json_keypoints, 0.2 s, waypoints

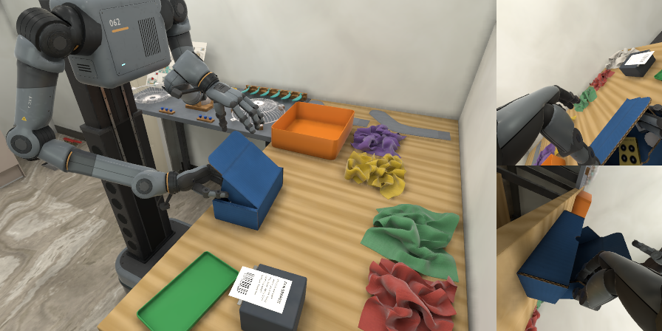R 494 -139 101, 97 -1 -23, 6 98 21, 1, tips 17 42 122, 24 58 124, 6 60 124, -14 61 121. L 474 -16 246, 30 11 -95, -95 14 -28, 96, tips 17 13 122, 29 -106 123, 6 -107 125, -18 -107 121. Base. Camera 894 -687 639, -42 72 -55, 88 48 -4
{"right": {"points": [377.0, -137.7, 128.7, 493.0, -148.8, 98.5, 494.3, -128.5, 103.0], "thumb": [16.8, 41.6, 121.7], "index": [24.5, 57.9, 124.1], "middle": [5.6, 59.9, 124.1], "ring": [-13.9, 61.3, 121.2]}, "left": {"points": [438.8, -29.2, 359.4, 419.3, -7.8, 229.3, 529.4, -24.4, 261.8], "thumb": [16.7, 12.9, 121.8], "index": [29.1, -106.1, 123.4], "middle": [5.6, -107.0, 124.7], "ring": [-18.0, -107.1, 121.2]}, "base": [0.0, 0.0, 0.000]}

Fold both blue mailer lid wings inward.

{"right": {"points": [378.5, -138.3, 126.8, 494.3, -150.5, 95.8, 495.7, -128.1, 100.7], "thumb": [17.4, 40.7, 121.7], "index": [24.5, 60.3, 124.1], "middle": [5.6, 62.4, 124.1], "ring": [-13.9, 63.4, 121.2]}, "left": {"points": [454.2, -37.5, 345.7, 437.3, -28.6, 213.8, 547.2, -27.9, 250.7], "thumb": [16.8, 13.3, 122.3], "index": [28.6, -105.8, 123.9], "middle": [5.6, -106.9, 124.6], "ring": [-18.5, -106.5, 121.2]}, "base": [-0.2, 0.0, 0.000]}
